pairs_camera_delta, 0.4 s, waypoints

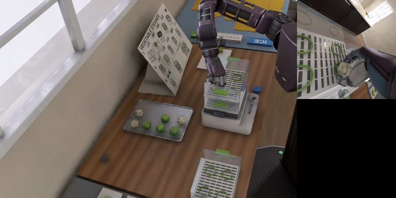R 267 -57 1293, -3 77 63, 38 60 -71, 43, tips 12 12 105, 20 69 105, 5 68 105, -8 35 48, -19 34 44. Base. Camera 1057, -13 -73 -67

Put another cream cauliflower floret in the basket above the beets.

position x=-3 y=-16 z=-15 rotation rx=+0.0 ry=+0.5 rz=+0.3 grip=+3 thumb thumb_x=+0 thumb_y=-2 thumb_z=+0 index index_x=+0 index_y=-1 index_z=+0 middle middle_x=+0 middle_y=+1 middle_z=+0 ring ring_x=+0 ring_y=-1 ring_z=+5 little little_x=+0 little_y=-1 little_z=+4 | base forward=+0 left=-1 turn_left=+0.0
